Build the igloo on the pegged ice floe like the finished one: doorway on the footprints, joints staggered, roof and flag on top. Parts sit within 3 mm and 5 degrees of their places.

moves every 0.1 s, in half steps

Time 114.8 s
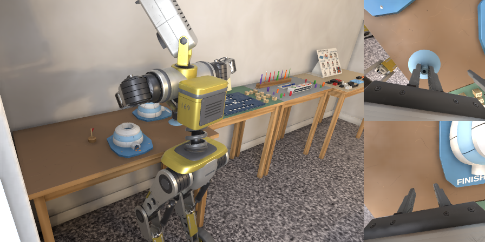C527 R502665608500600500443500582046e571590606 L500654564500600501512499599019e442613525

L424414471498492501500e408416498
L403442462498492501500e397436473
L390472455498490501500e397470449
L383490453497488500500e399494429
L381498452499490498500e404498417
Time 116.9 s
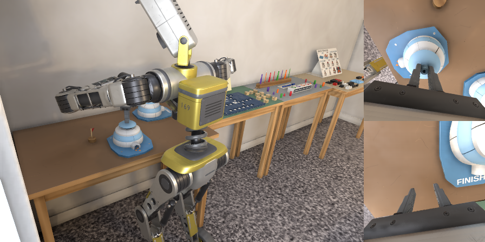C527 R502665608500600500443500582046e571590606 L439651539500600501493499600019e395602482

L500510500
L500508500
L500508500
L500508500
L498506501
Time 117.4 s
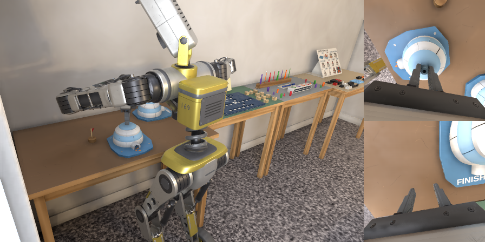C527 R502665608500600500443500582046e571590606 L439653539499600500493500600019e396603483

hold
L500502500
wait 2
L500502500500500500512
hold
L500500500
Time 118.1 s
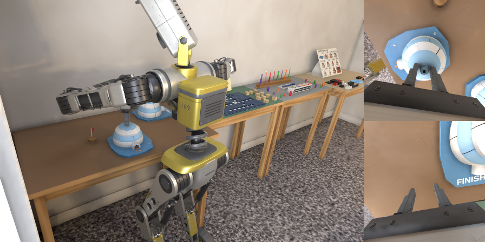C527 R502665608500600500443500582046e571590606 L439654539499600500493500600031e396604483

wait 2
L500498500
hold
L500496500
L492486499500494500500
L475468498500482500500
